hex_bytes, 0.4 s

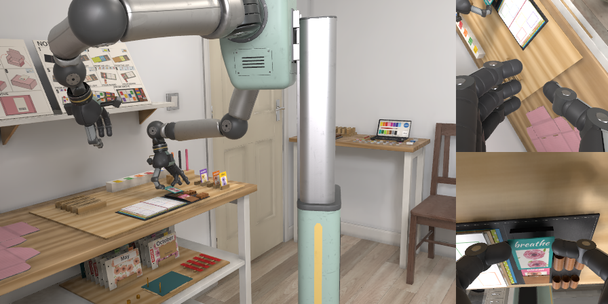R -252 459 1700, 17 98 -14, 62 1 79, 38, tips 0 -29 129, 23 90 139, 0 27 131, -23 89 139. L -368 180 1230, 7 79 61, 5 60 -80, 22, tips 0 21 145, 23 -19 146, 0 -19 146, -23 -19 147. Base. Camera 1300, -1 19 98, 100 3 0

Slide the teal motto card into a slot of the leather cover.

7937FD8547C28F87F0D118008008008008008008008008008008008008058027FD800800800D24800800800800800800800800800800800800800800800
